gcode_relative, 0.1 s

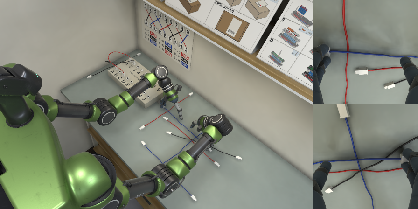R 696 -112 35, 2 14 -99, -12 -98 -14, 123, tips 0 -70 145, 12 69 147, -12 70 146. L 703 105 33, 1 -13 -99, 3 -99 13, 122, tips 0 70 146, 12 -70 147, -12 -69 147. Base. Camera 4 -576 1218, 43 49 -76, 75 -66 0

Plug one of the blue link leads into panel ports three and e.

T2 G91 G1 X0.6 Y3.8 Z5.0 A0.0 B0.0 C0.0 S121.8
